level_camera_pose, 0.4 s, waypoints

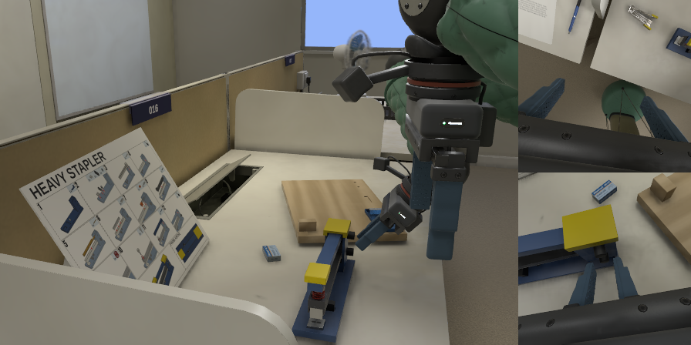R 206 424 911, -62 77 18, 28 0 96, 26. L 165 190 455, 0 100 0, 16 0 99, 110. Camera 500, 0 30 95, 100 0 0
R551606478438577518528500596026 L541548364500600500516500599110

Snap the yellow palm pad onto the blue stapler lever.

R556585476439577519528500596070 L541547364500600500516500599110
